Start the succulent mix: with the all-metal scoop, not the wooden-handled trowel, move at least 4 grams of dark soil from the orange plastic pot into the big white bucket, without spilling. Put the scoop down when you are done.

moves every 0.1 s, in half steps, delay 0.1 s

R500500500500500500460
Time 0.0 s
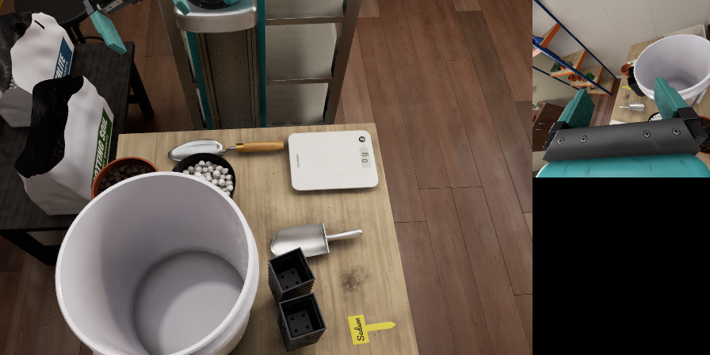C563 R460614363546532417413533464094e468554444

R505506496501498502460
R511514489505496507460
R522526479509492512475
R533538468514486518500
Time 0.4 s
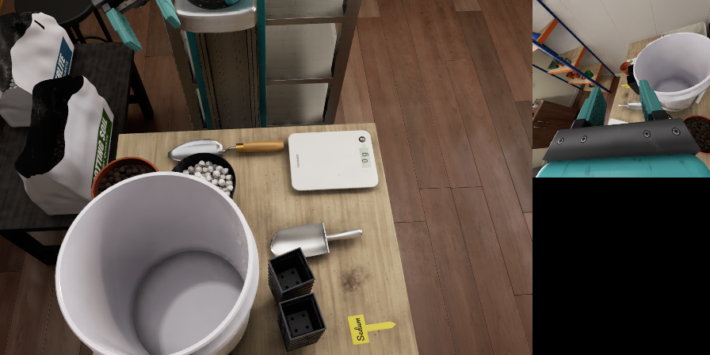C563 R462617361547535419413531463046e468554443

R540548461515484522500
R550556459517482526500
R555560459515480528500
R559564458516480530500
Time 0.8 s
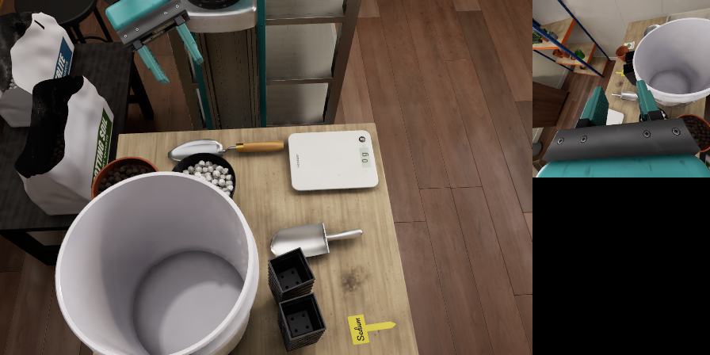C563 R471627353549552430413521455046e466555439

R561564463514480529500
R563564464514480529500
R566566466514480529500
R569568469512480530500
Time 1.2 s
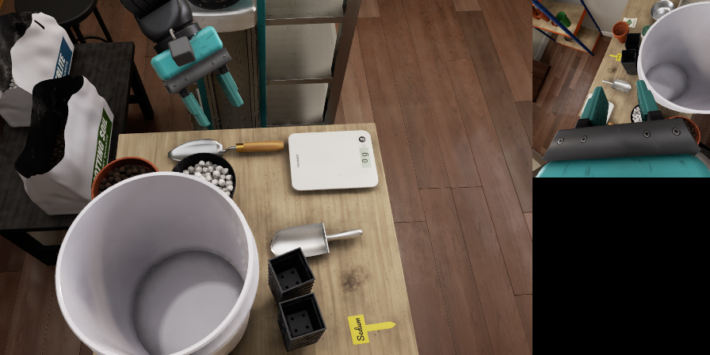C563 R485641344546569444418508443046e466556429

R566568472510480531500
R570570470510478531500
R569568473509478529500
R570568477509478529500
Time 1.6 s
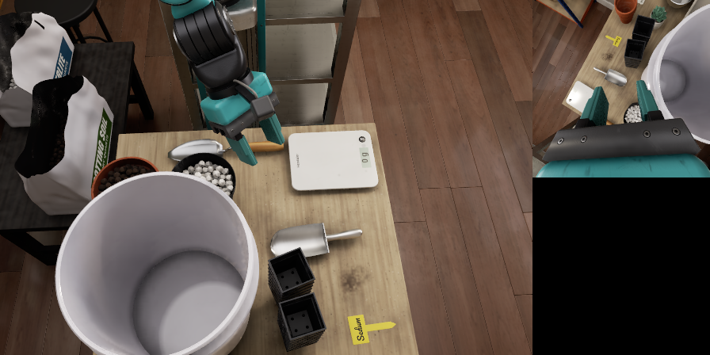C563 R499656338537582456428496431046e472560415

R571570479509478529500
R571570479509478529500
R569570479509478529500
R569570479509476529500
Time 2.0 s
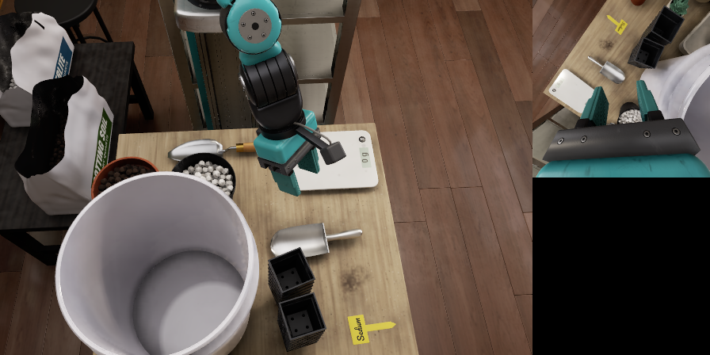C563 R515671333525591467442487420046e483567401

R570572481509476529500
R566572483507478528500
R567576484507478529500
R568578486509476529500
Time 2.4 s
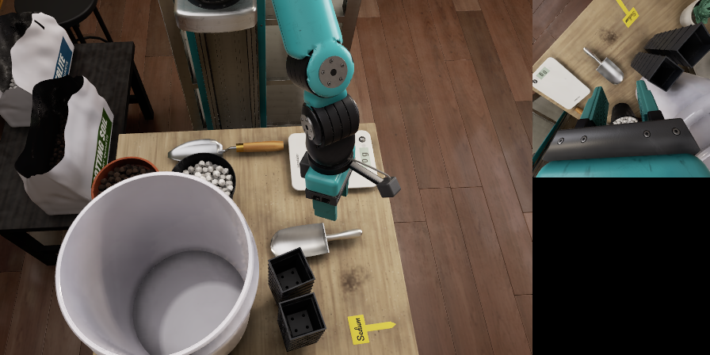C563 R529687329509597476460482410046e499580390

R566576493509478529500
R563576497509478529500
R559578503509478529500
R555578509509478529500
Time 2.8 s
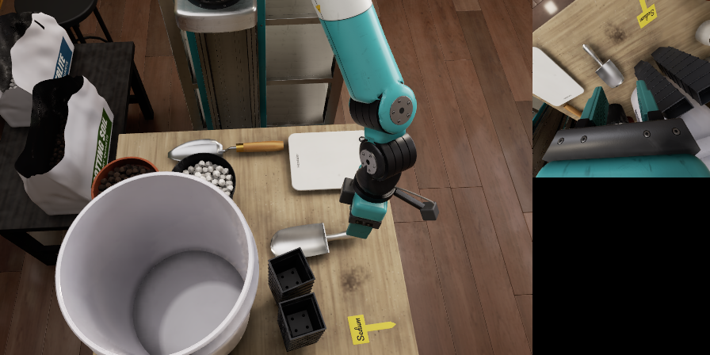C563 R543704328491598484480482404046e516598384

R550576519511478528500
R547576527511478528500
R538572532513480527500
R536576542515478526500
